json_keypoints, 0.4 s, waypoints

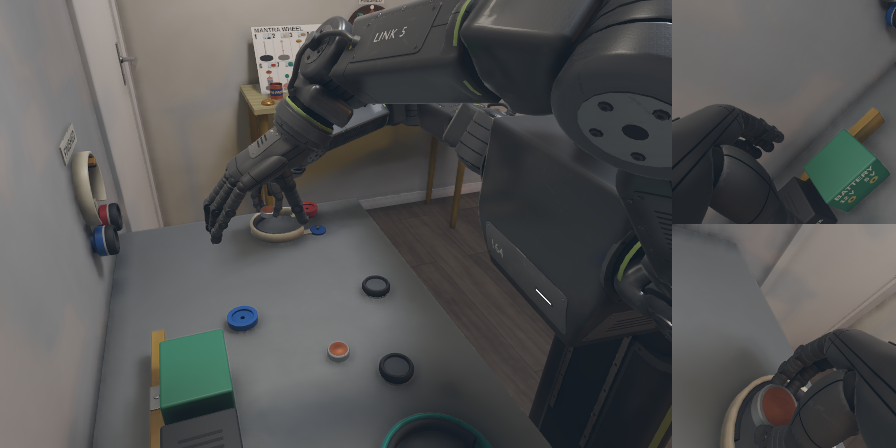R 433 -476 78, 6 5 -100, 64 -76 0, 31, tips 13 17 104, 20 60 105, 5 61 105, -9 36 47, -19 35 43. L 473 -29 308, 0 0 -100, -100 0 0, 81, tips 13 10 103, 18 -89 104, 3 -90 105, -11 -90 102, -24 -88 86. Base. Camera 495 452 587, -20 -84 -51, -97 23 0
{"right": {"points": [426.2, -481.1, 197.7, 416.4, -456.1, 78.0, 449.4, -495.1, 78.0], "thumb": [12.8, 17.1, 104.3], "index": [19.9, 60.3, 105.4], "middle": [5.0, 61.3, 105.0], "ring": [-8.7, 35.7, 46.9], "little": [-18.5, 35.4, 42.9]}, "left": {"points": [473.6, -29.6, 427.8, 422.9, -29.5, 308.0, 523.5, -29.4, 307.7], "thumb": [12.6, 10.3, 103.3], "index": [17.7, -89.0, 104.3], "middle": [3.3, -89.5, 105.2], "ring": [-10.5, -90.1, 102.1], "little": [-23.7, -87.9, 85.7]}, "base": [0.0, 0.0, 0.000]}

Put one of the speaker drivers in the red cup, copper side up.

{"right": {"points": [347.4, -554.3, 197.3, 341.8, -535.8, 77.5, 365.4, -563.1, 77.6], "thumb": [13.7, 31.6, 101.1], "index": [18.9, 52.7, 104.0], "middle": [5.0, 53.7, 102.9], "ring": [-8.8, 36.0, 46.5], "little": [-18.2, 35.5, 43.0]}, "left": {"points": [473.6, -29.5, 427.8, 423.0, -29.3, 308.0, 523.6, -29.2, 307.7]}, "base": [0.0, -0.1, 0.000]}
